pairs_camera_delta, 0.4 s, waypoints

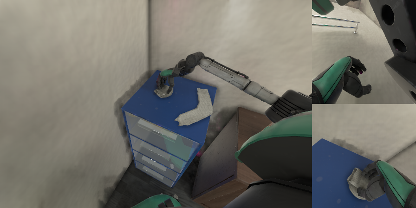R 42 -78 649, -11 72 68, -76 -50 41, 36, tips 15 21 124, 21 72 125, 4 72 125, -13 73 122, -28 74 110. L -264 380 363, -25 -46 85, 4 87 48, 42, tips 15 -18 124, 21 -75 125, 4 -76 125, -12 -76 122, -27 -78 109. Base. Head -25 41. Camera 656, 4 -69 -72

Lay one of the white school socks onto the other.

R: position x=-1 y=+5 z=+5 rotation rx=+0.1 ry=+0.0 rz=-0.1 grip=-1 thumb thumb_x=+0 thumb_y=+0 thumb_z=+0 index index_x=+0 index_y=+0 index_z=+0 middle middle_x=+0 middle_y=+0 middle_z=+0 ring ring_x=+0 ring_y=+0 ring_z=+0 little little_x=+0 little_y=+0 little_z=+0 | L: thumb thumb_x=+0 thumb_y=+0 thumb_z=+0 index index_x=+0 index_y=+0 index_z=+0 middle middle_x=+0 middle_y=+1 middle_z=+0 ring ring_x=+0 ring_y=+0 ring_z=+0 little little_x=+0 little_y=+0 little_z=+0 | base forward=+0 left=+0 turn_left=+0.1
